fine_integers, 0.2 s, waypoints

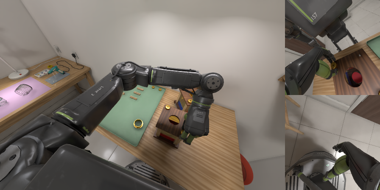R -63 -312 445, 37 52 -77, -37 -67 -64, 96, tips 15 -12 123, 21 106 124, 4 106 125, -13 107 122, -28 104 102. L 296 -92 1017, -1 0 -100, 100 0 -1, 28, tips 15 -25 124, 24 -68 125, 6 -69 125, -10 -43 57, -22 -41 52. Base. Head 19 48. Camera 95 24 1424, 63 22 -74, 32 -95 0
-6350,-31178,44464,-23834,6525,-3095,9600,1496,-1204,12306,2110,10568,12423,396,10636,12531,-1253,10672,12162,-2814,10438,10222,29615,-9211,101703,-22152,-22155,25,2772,1511,-2540,12416,2379,-6771,12480,635,-6852,12512,-995,-4256,5692,-2223,-4139,5156,0,0,0,3287,8371

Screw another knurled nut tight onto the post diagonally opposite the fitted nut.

-6346,-31203,44443,-23839,6522,-3103,9600,1492,-1200,12307,2112,10562,12425,393,10631,12533,-1256,10666,12164,-2816,10434,10224,29624,-9320,101741,-22105,-22221,-15,3099,1497,-2349,12411,2385,-6955,12476,633,-7033,12487,-997,-4070,6202,-2162,-4032,5631,8,-9,0,3281,8370
